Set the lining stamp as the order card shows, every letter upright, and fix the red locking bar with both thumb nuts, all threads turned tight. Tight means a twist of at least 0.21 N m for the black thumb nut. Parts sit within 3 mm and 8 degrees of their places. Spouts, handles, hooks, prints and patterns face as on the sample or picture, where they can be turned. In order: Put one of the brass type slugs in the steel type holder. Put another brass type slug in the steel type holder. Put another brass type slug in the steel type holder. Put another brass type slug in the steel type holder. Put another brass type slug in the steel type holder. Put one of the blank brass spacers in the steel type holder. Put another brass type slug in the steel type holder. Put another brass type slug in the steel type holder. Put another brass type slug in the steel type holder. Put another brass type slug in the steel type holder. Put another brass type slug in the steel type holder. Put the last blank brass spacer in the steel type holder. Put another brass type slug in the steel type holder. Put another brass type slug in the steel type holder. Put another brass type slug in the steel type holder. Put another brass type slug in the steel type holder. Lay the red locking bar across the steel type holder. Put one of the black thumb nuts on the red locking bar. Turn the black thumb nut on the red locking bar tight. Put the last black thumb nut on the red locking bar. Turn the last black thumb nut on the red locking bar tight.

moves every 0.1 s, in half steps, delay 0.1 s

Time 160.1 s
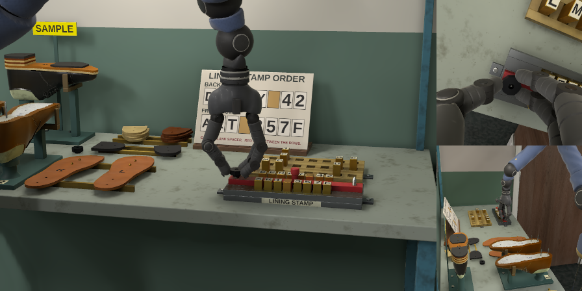C515 R507610619500600500600500507017t500480676i515518677m485520678e493452535

hold
hold
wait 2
R495498503500540500500
R495498503502580500500
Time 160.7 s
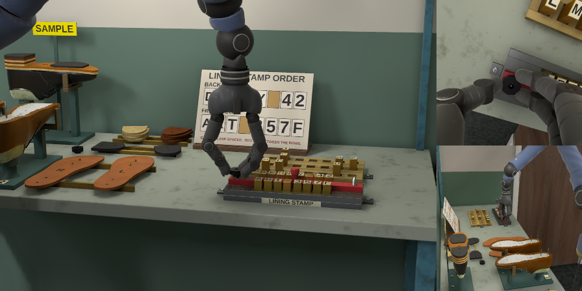C515 R507610619500600499600500495017t500480676i515518677m485520678e494453534

R497498503502594500500
R497498503500596500500
R497498503500596500500
R497498503500596500500
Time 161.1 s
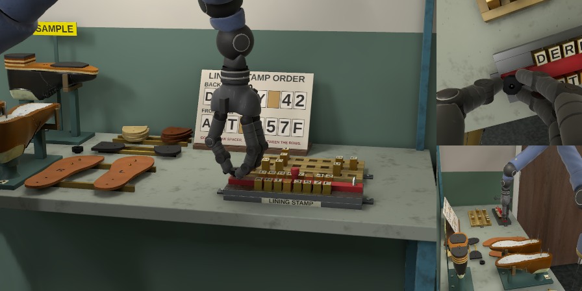C515 R508610620500600500572500430017t500480676i515519678m485521678e498459530

R498498502502596500500
R498498502502596500500
R496498501500596500500
R496498501500598500500e516526493
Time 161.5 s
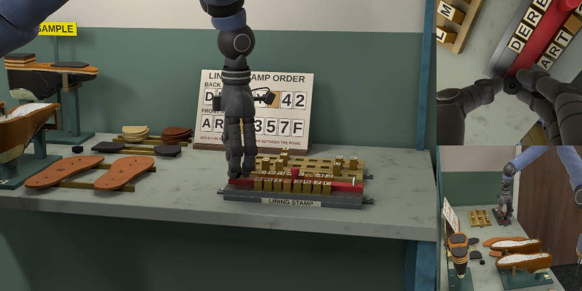C515 R508610620500600500508500400017t500481676i515519678m485521678e501465527

R496498501502598500500
R496498499502596500500
R496498499500596500500
R496498501500596500500
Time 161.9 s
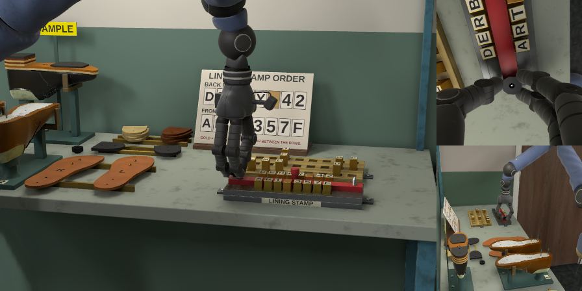C515 R509610620501600500439500421017t500480676i515519678m485520678e503469524

R496498501502596500500
R496498501502596500500
R496498501500596500500
R496498501500596500500
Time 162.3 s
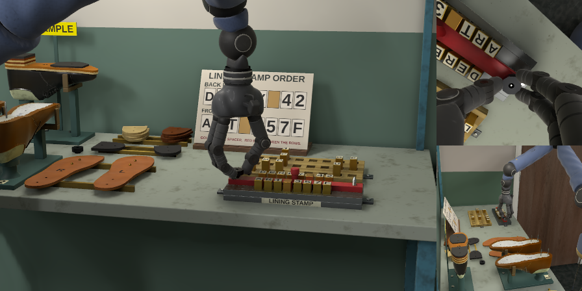C515 R509610619500600500402500481017t500480676i515518677m485520678e506474522

R496498501502596500500
R496498501502596500500
R496498501500598500500
R496498501500596500500e509518498
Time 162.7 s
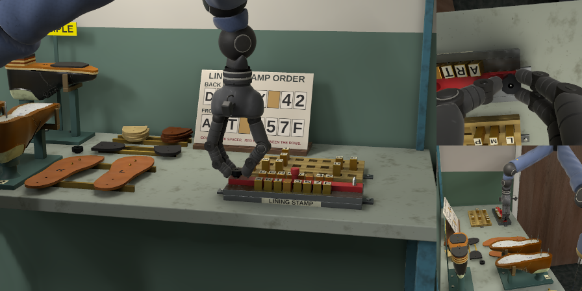C515 R509610619500600500414500551017t500479676i515518677m485519678e507479519

R496498501500596500500
R496498501500598500500
R496498499500598500500
R496498499500596500500
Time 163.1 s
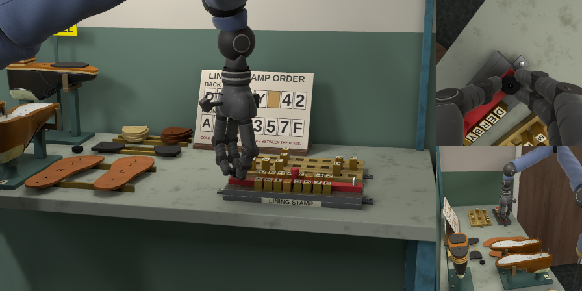C515 R508610618500600500471500596017t500479676i515517677m485519678e509482518

R496498499500596500500
R496498499500596500500
R494498499500596500500
R494498499500594500500
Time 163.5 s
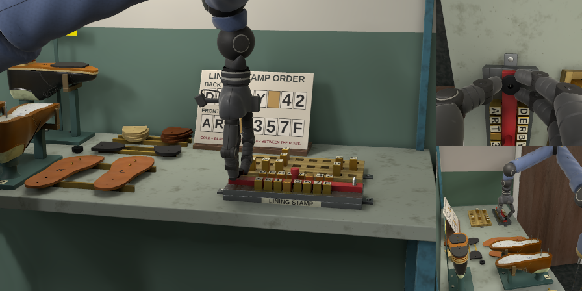C515 R508610619500600500542500591017t500479676i515517677m485519678e510486516

R494498499500592500500
R494498499500580500500
R496498499500546500500
R497498497500516500500
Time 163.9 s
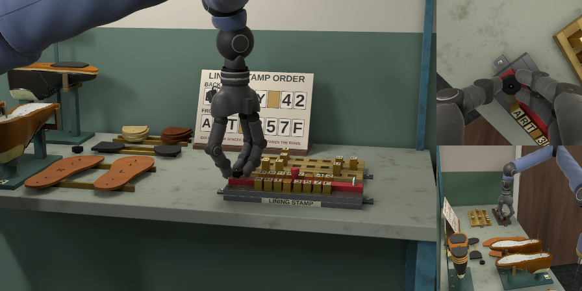C515 R508610619500600500583500555017t500479676i515518677m485520678e511489516

hold
hold
R498496498500500500500
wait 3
R497498497500498500500t500509497i500495498m500491497
Rt500503499i500498499m500497499
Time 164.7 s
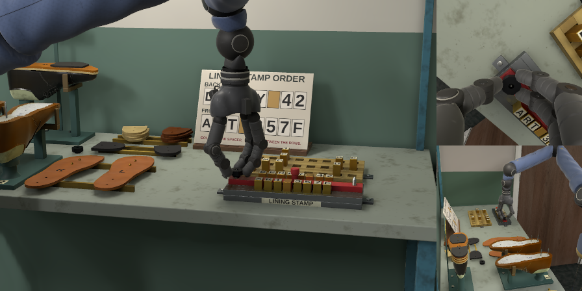C515 R508610619500600500584500554017t500480676i515518677m485520678e511489516

Rt500499500i500501500m500501500
Rt500498500i500502500m500502500
R498494498t500496500i500503500m500503500
R499492496500498500500t500496500i500503500m500503500
R501492496500482500500t500497500
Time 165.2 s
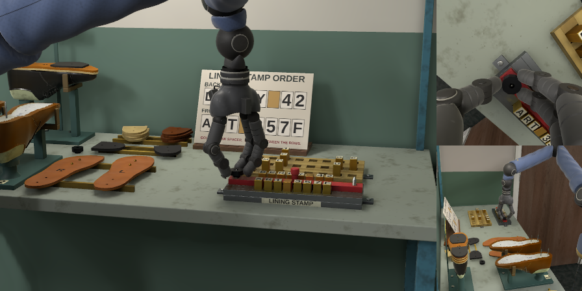C515 R508609619500600500584500555025t500476676i515522678m485524678e511489515

R500494498500460500500
R498496498500434500500
R498498498500416500500i500501500
R500498498500408500500
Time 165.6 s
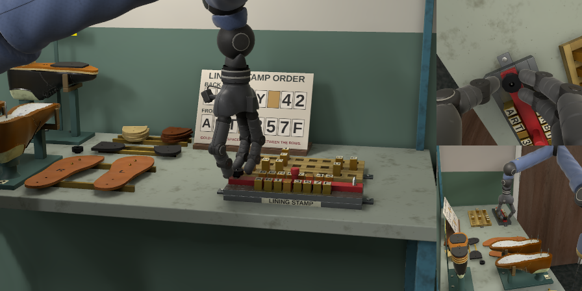C515 R508609618500600500550500587027t500475676i515523678m485525678e510486516

R500496498502406500500i500501500
R500496498502406500500
R500496498500404500500t500499500
R500496500500404498500
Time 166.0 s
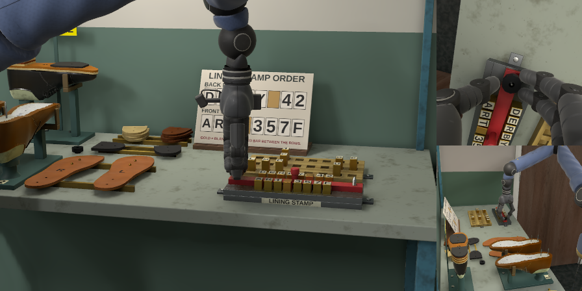C515 R508609618500600500480500598028t500474676i515524678m485525678e509482517

R500498500500406498500
R500496500500406500500
R500496502500406500500
R498496500500404500500
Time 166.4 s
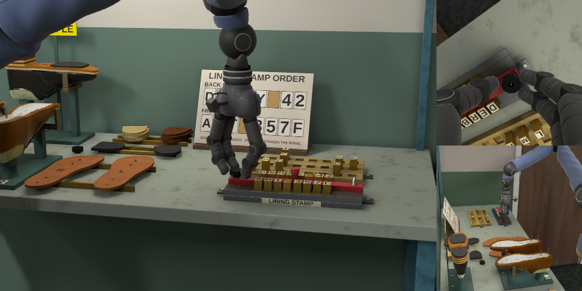C515 R509609619500600500420500560028t500474676i515524678m485525678e507479519

R498496500502406500500
R498498500502406500500
R498498500500406500500
R498496502500404500500
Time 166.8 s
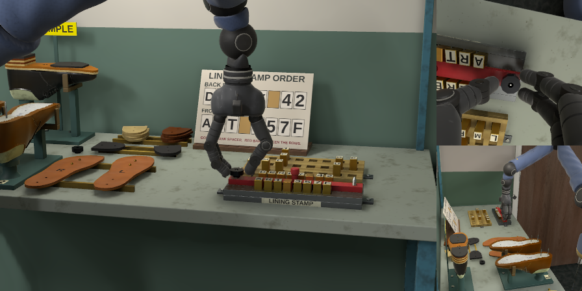C515 R509609619500600500400500492028t500474676i515524678m485525678e506475521

R498496502500404498500
R498496502502406498500
R496496501502406500500
R496496499500404500500
